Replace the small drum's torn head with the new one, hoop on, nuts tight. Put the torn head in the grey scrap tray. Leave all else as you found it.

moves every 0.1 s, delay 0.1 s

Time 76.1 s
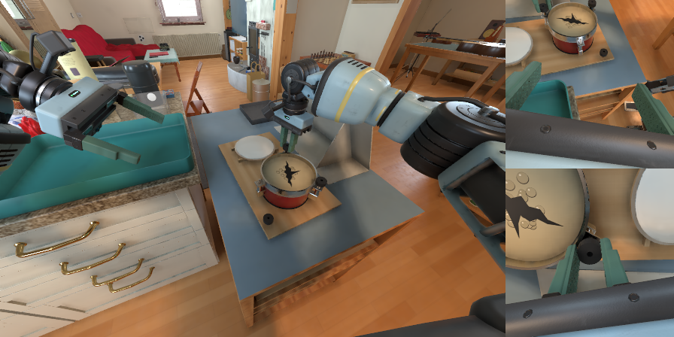C544 R525587366500600500429500571026e575538307 L449546322583556506500510400110e378563262 E493544

R500500500500443500500
R500500500500443500500
R500500500500443500500
R500500500501447500500
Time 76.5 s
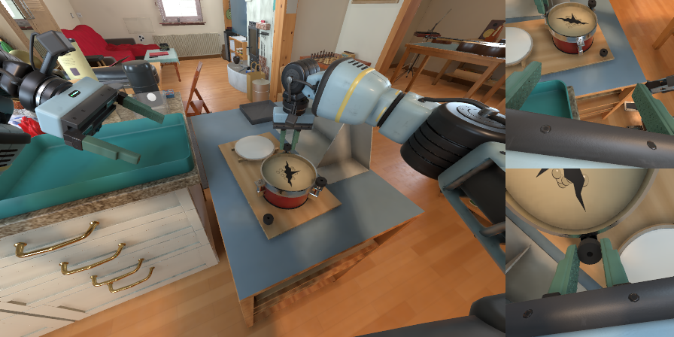C544 R525587366499600500400499491026e575538307 L449546322583556506500510400110e378563262 E493544

R499498500501467500500
R499497500
R499497500
R500499500500500500500
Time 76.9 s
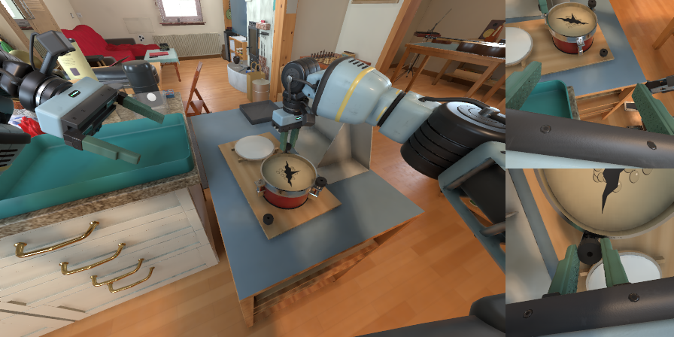C544 R525586366500600500412500453026e575538307 L449546322583556506500510400110e378563262 E493544

hold
hold
R500489499
R501479495
R503483480500497500500e520490495
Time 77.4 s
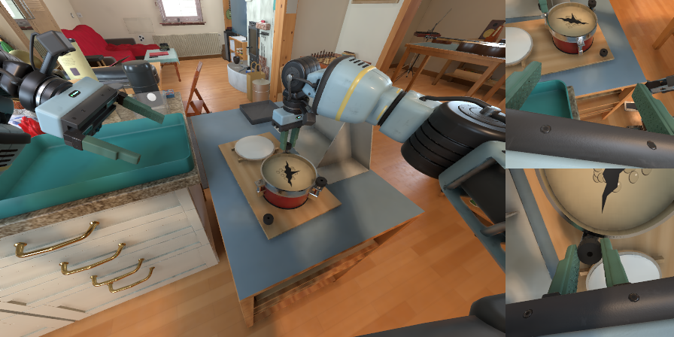C544 R525585365500600500412500453026e575537306 L449546322583556506500510400110e378563262 E493544

R508493464499494500500e534493492
R511499453499492500500e541501489
R511501449499492500500e540504487
R511504447499492499500e536503486
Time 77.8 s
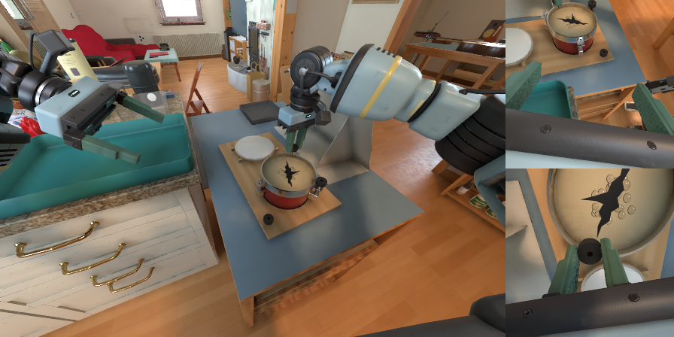C544 R528579352499600501416500446026e588534303 L449545322583556506500510401110e378562262 E493544

R511502447499491500500
R511503446499491500500
R511504447499492500500
R511506447499492499500
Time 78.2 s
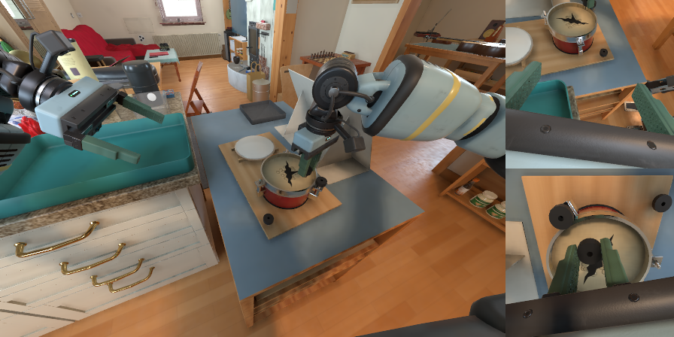C544 R533580329500600501424500435026e603536297 L449546322583556506500510400110e378562262 E493544

R511509449499491499500e523502485
R509519459499493500500
R506530470499496500500
R503538484499498500500
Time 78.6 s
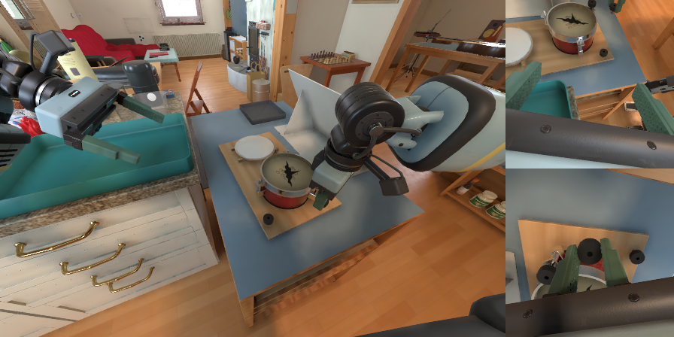C544 R537585308500600501432501427026e613538291 L449546322583556506500510400110e378563262 E493544

R501540494
R501539499
R500536500
R500527500e499510500
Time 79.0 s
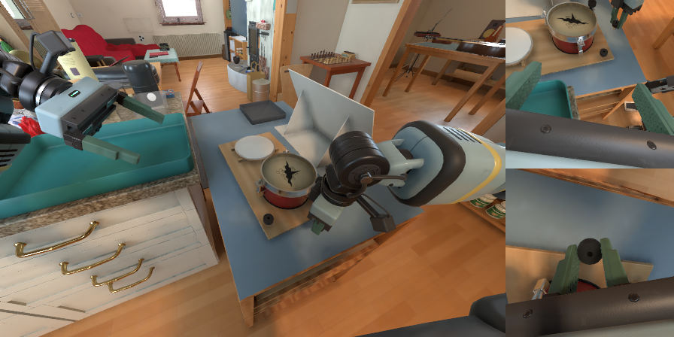C544 R538602303500600500433500426026e615546289 L449546322583556506500510400110e378562262 E493544

R500516500
R500507500
R500502500500500500518
hold
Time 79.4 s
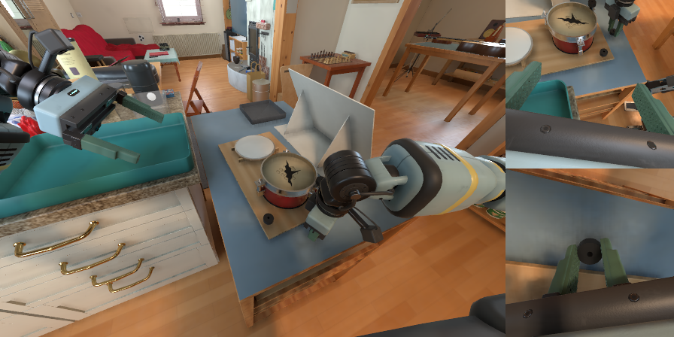C544 R538610303500600500433500426027e615549289 L449545322583556506500510400110e379562262 E493544

hold
hold
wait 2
R500486500
R500472500
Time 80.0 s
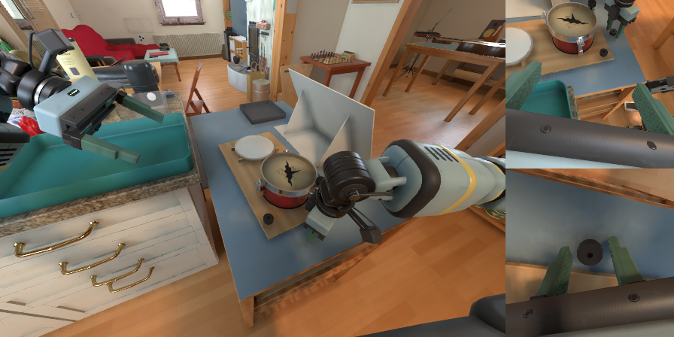C544 R538610303500600500433500425044e614549289 L449545322583556506500510400110e379562262 E493544

R500463500
R500460501
R501461506500503500500e498481501
R502467511499509500500e498483501
